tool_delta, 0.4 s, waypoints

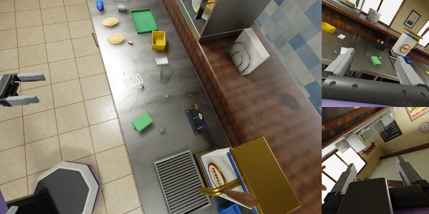R -169 355 -99, 29 7 95, -85 -44 29, 94. L -364 518 244, 98 7 17, 19 -28 -94, 94. Base. Camera 773, 12 93 35, 99 -12 0

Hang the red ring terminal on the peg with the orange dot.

B510500498
